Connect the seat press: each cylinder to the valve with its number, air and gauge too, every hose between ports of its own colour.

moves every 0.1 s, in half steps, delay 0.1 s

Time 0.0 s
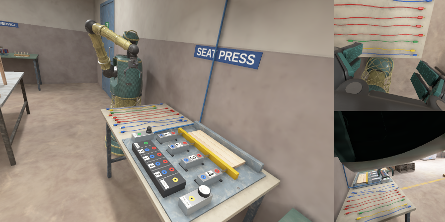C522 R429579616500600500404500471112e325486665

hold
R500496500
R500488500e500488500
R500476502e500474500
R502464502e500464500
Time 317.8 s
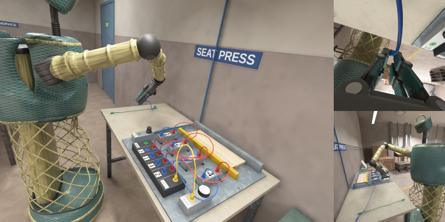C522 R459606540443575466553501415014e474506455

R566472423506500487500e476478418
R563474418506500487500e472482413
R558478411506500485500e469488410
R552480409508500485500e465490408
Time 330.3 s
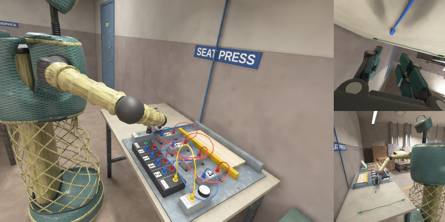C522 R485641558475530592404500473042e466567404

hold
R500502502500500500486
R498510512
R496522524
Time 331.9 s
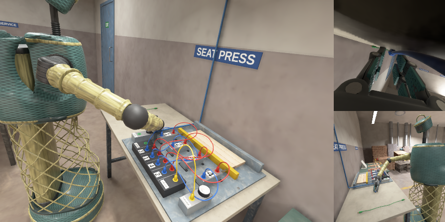C522 R483656572476529593403500475028e470580417

R499502504
R499504506
R497504504
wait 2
R498504502500500500490
R498504502500500500490
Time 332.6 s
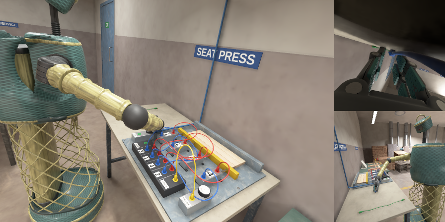C522 R483656572476529593403500475028e470580418

R500504502498500500490
R500504502498500500482
hold
hold
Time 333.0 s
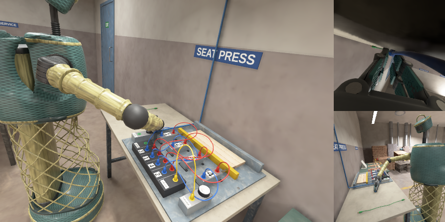C522 R483656573476529593403500475015e470580418

R500492502
R500470500500500500500
R500444498e499470482
R501428496e501458482
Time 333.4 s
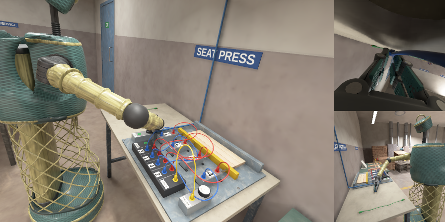C522 R483653573476529593403500475014e471578417

R501432496e502454486
R500444500e503460492
R500466500e502478498
R500486500e500492498
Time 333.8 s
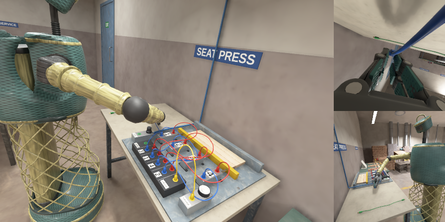C522 R483639572476529593403500475014e471569414

hold
hold
hold
hold
R501472494498500500500
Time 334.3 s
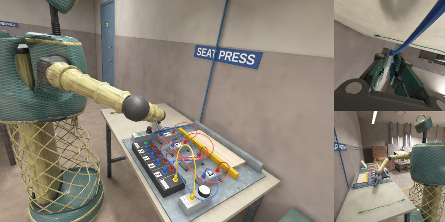C522 R483637572476529593403500475014e471568414

R504442488496500499500
R507424481490500499500
R509420477486500496500
R512422471482498495500e493384491
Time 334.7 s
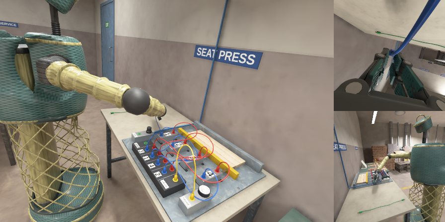C522 R485627569477532592403499476014e471556411

R515428464482498497500e487384492
R517434456482498497500e481378493
R522436449481498495500e475378494
R523440443479498495500e468380495
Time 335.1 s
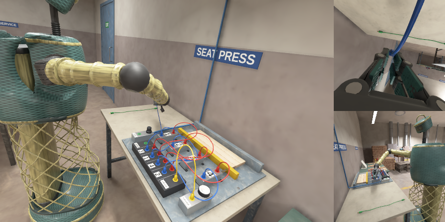C522 R488611561478544587403499475014e468531409

R526446435475498494500e462386494
R531450426473498494500e458392496
R537456416473498494500
R537462411471498492500
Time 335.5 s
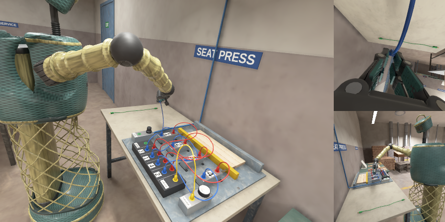C522 R494599546479559578403499475014e460507406

R540466407469498491500
R540470405469498493500e456420508
R540474405469500493500e460430510
R541476403469500491500e461434515
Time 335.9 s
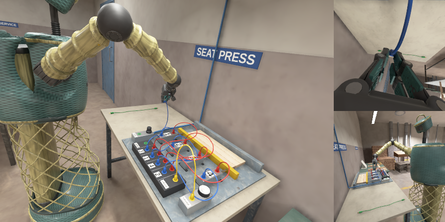C522 R503591526482575564403500474014e449488406

R541474403467498491500e465436519
R541474403467498493500e468442524
R540474405467498493500e470446528
R541474403467498491500e472450528
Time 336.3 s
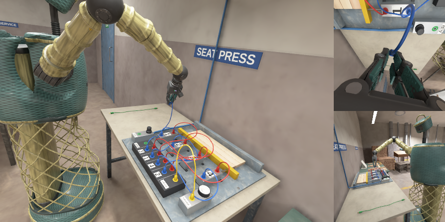C522 R512586504487588546404500474014e441476408

R543474403469498491500e476454529
R541474403469500491500e479460529
R541476403467500491500e483464530
R543478401469498491500e487470530
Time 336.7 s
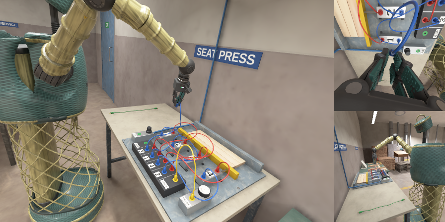C522 R521580483493597525404500473014e435466412

R543484401471498494500e494476529
R541494401471500494500e500484528
R541510403471500492500e508490529
R540530409471498492500e518500531
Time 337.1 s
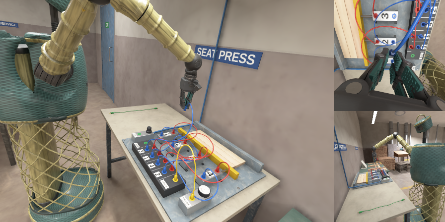C522 R530577461498600504404499472014e434462417

R536550418473498492500e529508535
R530570434475498492500e536514542
R521586451477500493500e545520549
R515598464477500493500e550526556
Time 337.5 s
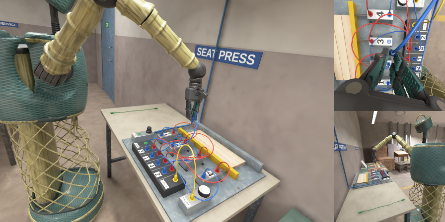C522 R538587443504599486404499472014e439463423

R509602479482498495500e553534554
R505606491488498496500e554542546
R503608494e554548534
R500608500e551554526
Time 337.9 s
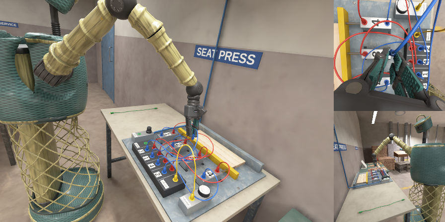C522 R541609437507596473404499472014e450471434

R498596502e543552521
R498576502e534544515
R500546502e521528509
R498518502e510512503
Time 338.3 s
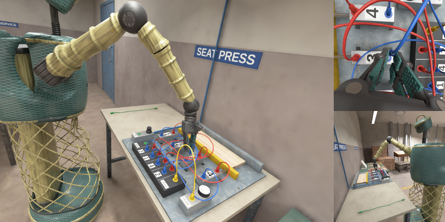C522 R541630437507596473404499471014e459482439

Re502502500
R498498502
hold
R497504506
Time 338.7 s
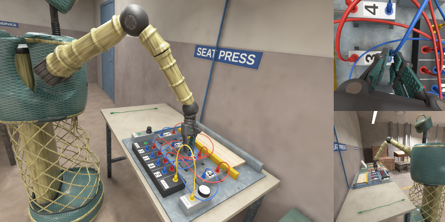C522 R540632437508596473404500471014e461483439

R494510515498500500500
R491516521
R490520525496500499500
R491524521
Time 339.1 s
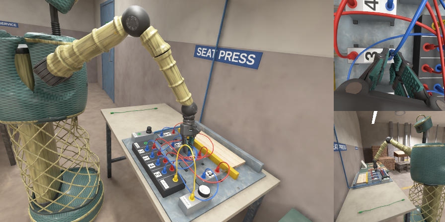C522 R539634440508596472404499471014e462484443

R495524509e511514510
R498522502
R500516500
R500510502
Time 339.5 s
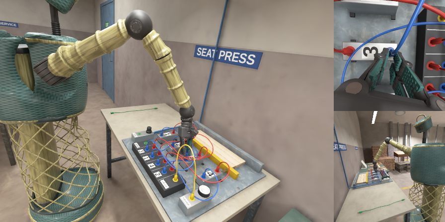C522 R538640442508595471404499471014e464487447

R498508502
R498508502
hold
hold
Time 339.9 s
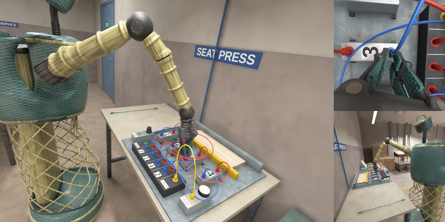C522 R538641442509595470404500471014e465487448

hold
R498514500
R498522500
R498528500
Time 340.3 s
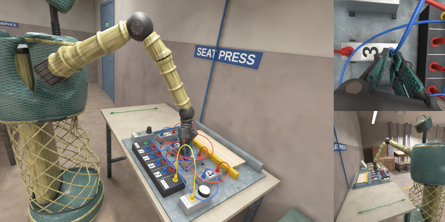C522 R538642442509595470404500471014e465488448

R498530500
R498536498
R496540497
R496540497
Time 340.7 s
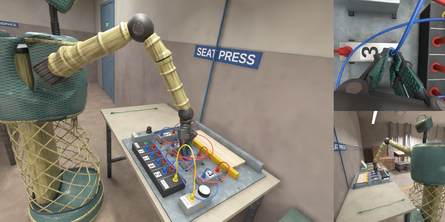C522 R538643442510594468404500471014e467489452

R498532498
R498522498
R498510500e497506465
R498500500
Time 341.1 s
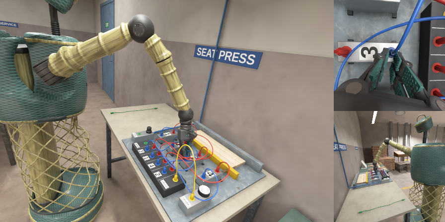C522 R538644442509594468404500471014e467489452

R498490502
R498488502
hold
hold
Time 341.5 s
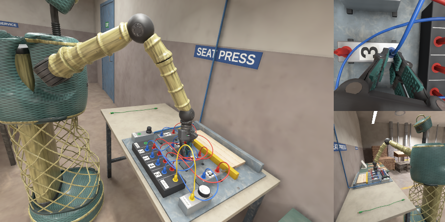C522 R539644442508595471404499471014e466489447

R498496502500500500500
hold
hold
hold
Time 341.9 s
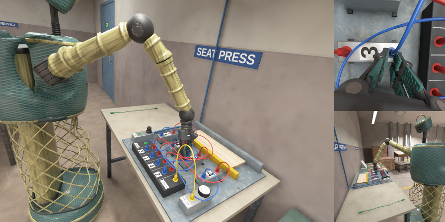C522 R538644442508596472404500471014e466489447

R500498502500500500500
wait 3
R498498500500500500510
hold
hold
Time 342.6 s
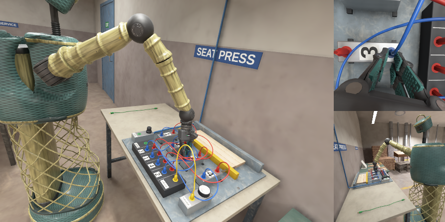C522 R538644442508596472404499471023e466489446

R500500502
R500492502
R500460502498500500500
R498426502498500500518
R495402503e458440482
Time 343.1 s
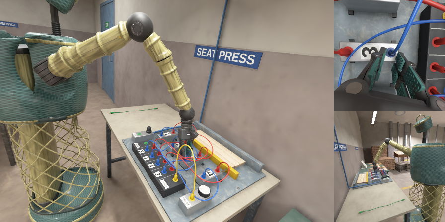C522 R539640442508595471404499471024e464487447

R496392501e451438473
R500390500e450440472
R500392502502500500500e448444470
R497392504504494503500e446448458
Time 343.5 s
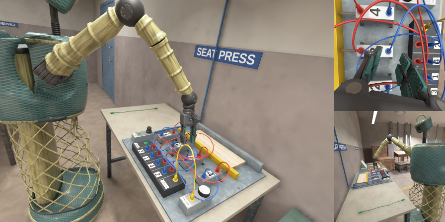C522 R538617442509595471404500471042e454473442

R495390507508490503500e443456445
R490390515513486506500e441464435
R483398522515482506500e441472433
R474406539515480508500e444476439
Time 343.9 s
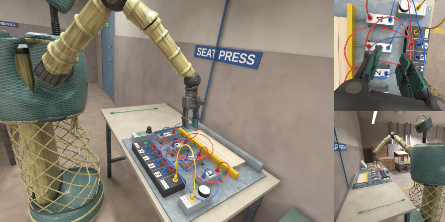C522 R537593444508597478407500464042e441463430

R462420553517478509500
R449440569517478511500
R440464580516478513500e473494466
R437488586518476513500e487506466
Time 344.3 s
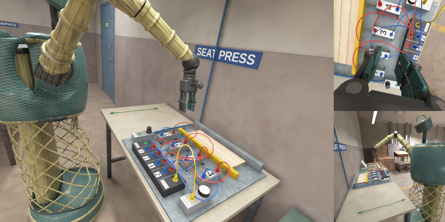C522 R529575455505599491414500449042e430458419

R437506588518474513500e498514471
R434522589518474515500e511522477
R432530591518476517500e521528483
R434534589517476519500e528532488
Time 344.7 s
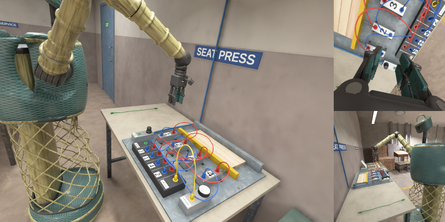C522 R515575474496600504425500434042e429460413

R435536587517474519500e535536493
R435536587517472521500e540538500
R435536587517472521500e546540507
R435538587515474522500e550542516
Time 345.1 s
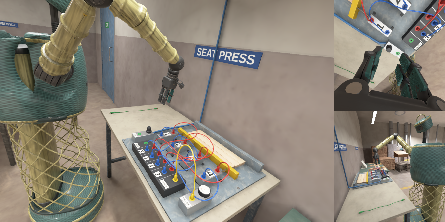C522 R500582493480597514440499420042e436466413

R438534578513476520500e548540519
R463522547508486511500
R488508514503496505500
hold
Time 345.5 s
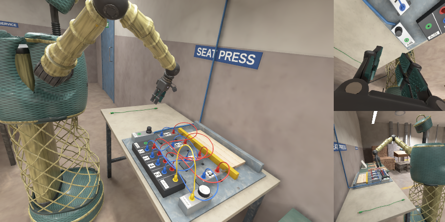C522 R488588507466592517454499411042e444473416

hold
hold
hold
R500502502
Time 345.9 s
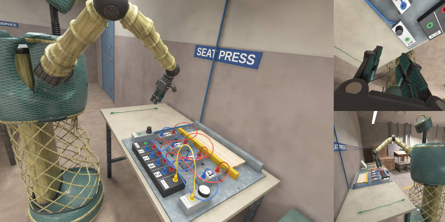C522 R488588507465592517454499411042e444473416

hold
hold
R495502507502498502500
R470514538505488509500
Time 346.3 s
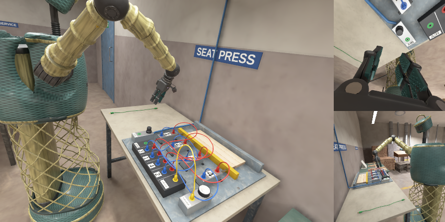C522 R488589508465592517454499411042e444473417

R445528569508478517500e547532539
R437534586509472524500e557544551
R435534585509472524500e560548561
R433534583507472523500e558548569
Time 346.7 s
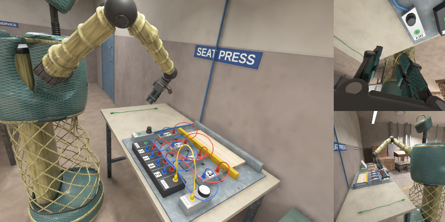C522 R479594520452586516467499405042e453479424

R433532583506472525500e557550577
R433534585506474525500e554552585
R435534583504474525500e550554588
R433532581502474525500e545556596
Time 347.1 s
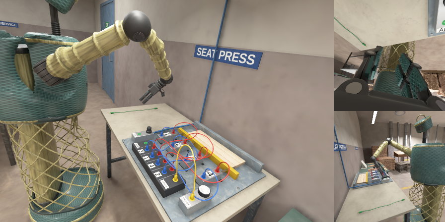C522 R464601538435575507488499401042e465489442

R433532581500474524500e540560601
R433532581501474522500e535562606
R433534581499476522500e528564609
R435534581497476522500e520566612
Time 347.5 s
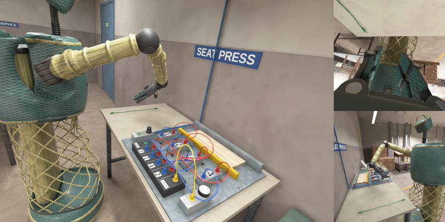C522 R449608556422562492510499400042e474502465

R436534579497476522500e513572615
R434534579497478522500
R434534579495478519500
R434538577493478519500e489574616
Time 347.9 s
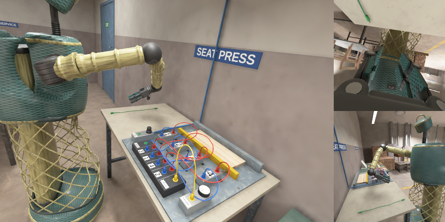C522 R435616574416548475528500404042e476517491

R434540577493480517500e484582609
R435544573493482517500
R435550567494482515500
R439560560494484513500
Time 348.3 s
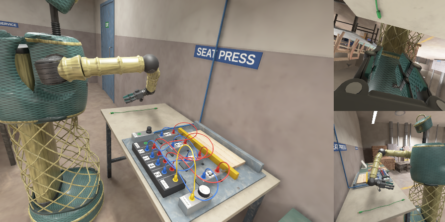C522 R420625591415534459544499410042e472535516

R445566546495488509500
R455562528497492506500e474566551
R470552512
R486528502500500500500
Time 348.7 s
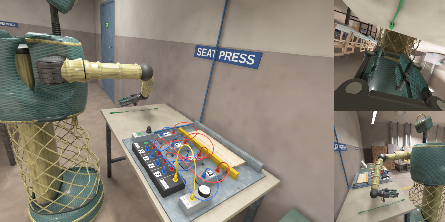C522 R408638601418525449553500415042e464552534

R496508499
hold
hold
hold
hold
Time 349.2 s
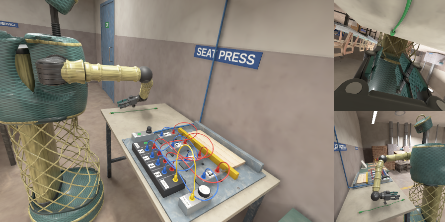C522 R406642602418525449553500415042e463555536

R500498500
R500498498
hold
hold
hold
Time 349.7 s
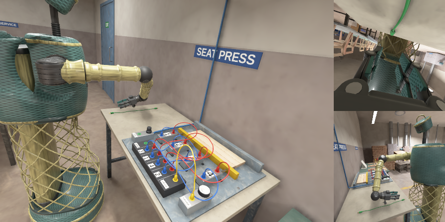C522 R406642601418525449553500415042e464554535

R487510494500498500486
R475524488
R466534485
R462538482502498500500
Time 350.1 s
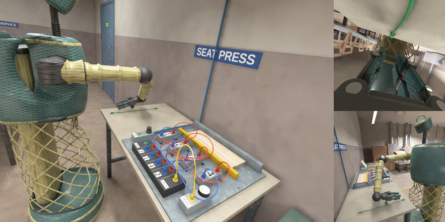C522 R403645600418525448554500416028e463556536

R462538482e498528502
R466534485
R473526488500500500500
R481520491
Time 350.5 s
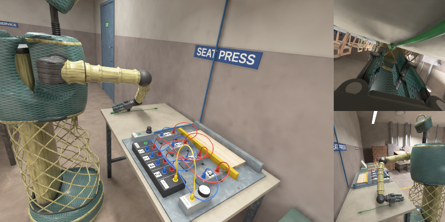C522 R395653596419525447554501416028e463561536

R487516494
R491512495
R494506497
hold
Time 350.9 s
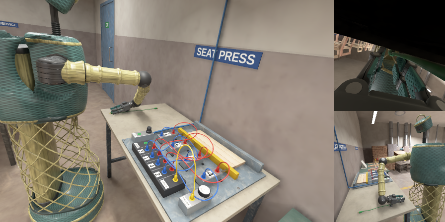C522 R392656595419525447555500416028e462563537

hold
R496504497500500500472
hold
hold
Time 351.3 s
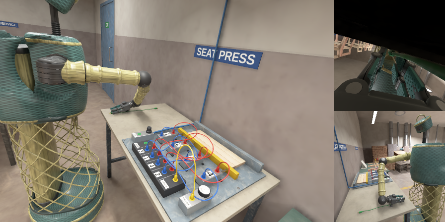C522 R392656595419525447555500416016e462563537

hold
R500500498
R503480496502500498500
R509458493503500496500
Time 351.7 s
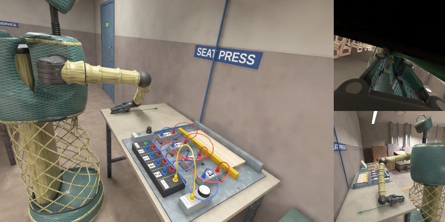C522 R392656594419525447555500416014e462563537

R518442488505500495500e518442476
R523438481505500495500
R525450479503500494500
R521466483501500496500e511462477
